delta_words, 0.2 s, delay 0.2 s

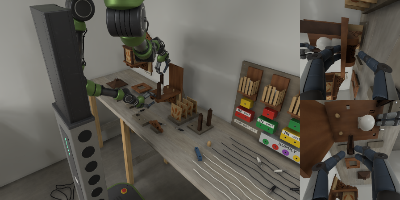R 72 637 1523, -4 100 9, -82 2 -58, 22, tips 0 -20 145, 12 19 147, -12 19 147. L 1 797 1404, 80 14 58, -11 99 -8, 40, tips 0 29 146, 12 -28 147, -12 -28 146. Base. Camera 1711, -1 50 87, 100 3 0

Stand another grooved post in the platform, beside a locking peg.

R right 1 down 2 away 1 close 9t500505500i500495500m500494500 L left 3 down 10 tipnear 1 tipleft 1 close 15t500500500i500518496m500519494 B500500500
